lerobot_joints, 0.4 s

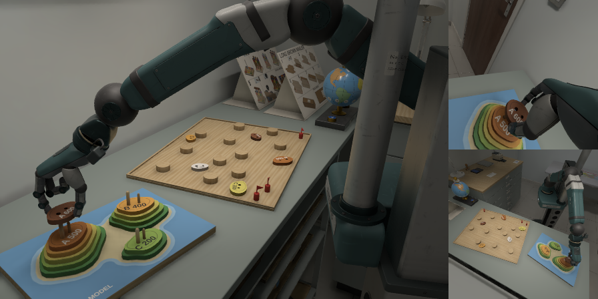R joints -98 49 74 20 6, -57 706 128, -6 0 -100, -6 100 1, 27, tips 17 18 124, 16 75 125, 6 45 63. Torso joints 598. Base. Camera -637 316 541, 91 13 -40, 15 -99 3
{"j1.pos": -97.9, "j2.pos": 49.3, "j3.pos": 73.5, "j4.pos": 19.7, "j5.pos": 5.6, "grip.pos": 28, "thumb_x.pos": 16.7, "thumb_y.pos": 18.1, "thumb_z.pos": 124.2, "index_x.pos": 15.9, "index_y.pos": 75.1, "index_z.pos": 125.4, "middle_x.pos": 6.4, "middle_y.pos": 44.7, "middle_z.pos": 62.9, "t1.pos": 598.4, "forward.pos": 0.0, "left.pos": 0.0, "turn_left.pos": 0.0}

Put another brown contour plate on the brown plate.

{"j1.pos": -98.1, "j2.pos": 50.4, "j3.pos": 74.0, "j4.pos": 18.7, "j5.pos": 5.3, "grip.pos": 12, "thumb_x.pos": 18.3, "thumb_y.pos": 39.3, "thumb_z.pos": 119.3, "index_x.pos": 18.0, "index_y.pos": 53.4, "index_z.pos": 120.4, "middle_x.pos": 6.4, "middle_y.pos": 44.7, "middle_z.pos": 62.8, "t1.pos": 598.4, "forward.pos": 0.0, "left.pos": 0.0, "turn_left.pos": 0.0}
